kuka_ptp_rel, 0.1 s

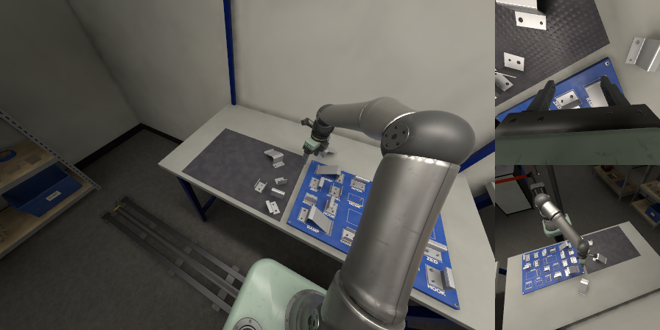R joints -5 38 18 87 -14 57 -38, 591 175 96, 1 -1 -100, 91 -42 1, 76. Torso joints 506. Base. Camera 0 186 660, 56 30 -77, 47 -88 0

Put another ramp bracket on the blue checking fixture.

PTP_REL {A1 -3.34, A2 1.20, A3 -0.66, A4 -2.07, A5 0.19, A6 0.84, A7 5.07}
